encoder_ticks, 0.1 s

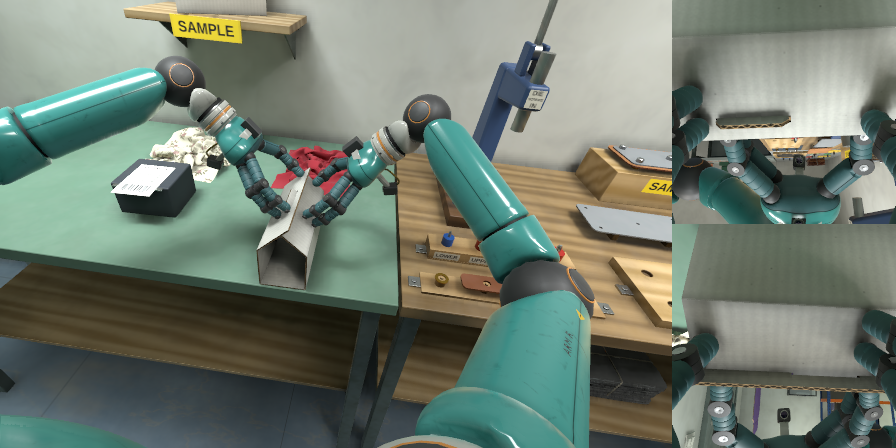R joints 82 61 -23 83 104 -85 -143, 603 -168 110, 8 70 -71, -100 4 -8, 91, tips 0 -52 146, 12 57 146, -12 55 147. L joints 113 34 -58 64 112 -71 -142, 597 -115 129, -9 -70 -71, 98 -19 7, 102, tips 0 60 146, 12 -59 146, -12 -58 147. Torso joints 344. Base. Camera 77 -172 458, 79 -5 -61, -1 -100 7
2982,2737,1784,2995,3232,1076,417,91,0,-52,146,12,57,146,-12,55,147,3334,2439,1393,2776,3318,1244,434,102,0,60,146,12,-59,146,-12,-58,147,344,0,0,2048

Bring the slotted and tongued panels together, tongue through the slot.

2979,2736,1783,3000,3226,1085,419,81,0,-49,146,12,49,148,-12,50,147,3333,2436,1392,2774,3314,1251,433,98,0,60,145,12,-54,147,-12,-56,147,344,0,0,2048
